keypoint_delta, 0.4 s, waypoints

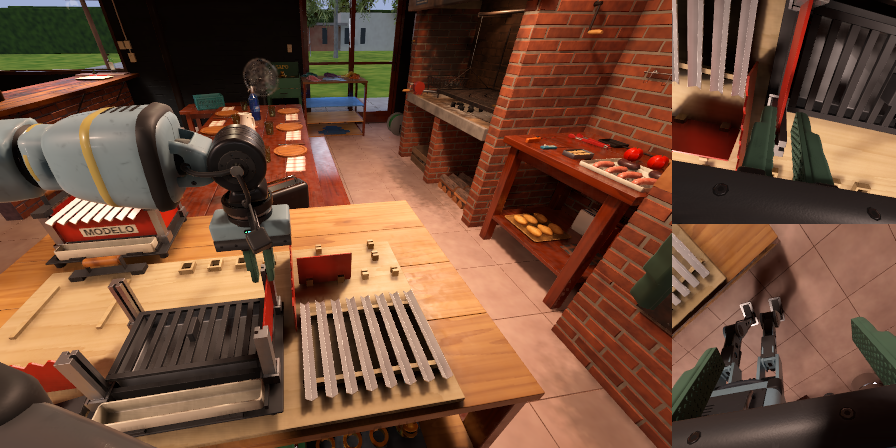R 338 191 154, 0 100 0, 96 0 -29, 110. L -126 341 348, 0 100 1, -99 0 -15, 15. Base. Head 17 34. Camera 525, 0 56 83, 100 0 0

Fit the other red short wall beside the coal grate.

R500500500 L500499500500500500500500500 B496499507
